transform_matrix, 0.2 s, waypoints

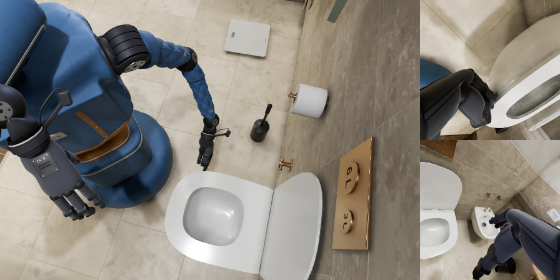R 431 29 589, 0 0 -100, 100 0 0, 96, tips 17 -13 122, 29 106 123, 6 107 125, -18 107 121. L 376 336 -20, 70 -72 3, -2 2 100, 0, tips 23 -44 81, 24 -50 125, 6 -44 75, -13 -40 67. Camera 681 200 1168, -32 18 -93, 50 86 -1
right matrix: 0.000 1.000 -0.004 0.431 1.000 0.000 -0.003 0.029 -0.003 -0.004 -1.000 0.589; gripper: 0.096; thumb: 0.017 -0.013 0.122; index: 0.029 0.106 0.123; middle: 0.006 0.107 0.125; ring: -0.018 0.107 0.121
left matrix: 0.717 -0.023 0.696 0.376 0.697 0.020 -0.717 0.336 0.003 1.000 0.030 -0.020; gripper: 0.000; thumb: 0.023 -0.044 0.081; index: 0.024 -0.050 0.125; middle: 0.006 -0.044 0.075; ring: -0.013 -0.040 0.067

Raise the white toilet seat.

right matrix: 0.000 1.000 -0.002 0.431 1.000 0.000 -0.001 0.028 -0.001 -0.002 -1.000 0.590
left matrix: 0.717 -0.088 0.692 0.376 0.697 0.080 -0.712 0.336 0.008 0.993 0.119 0.000; index: 0.023 -0.049 0.125
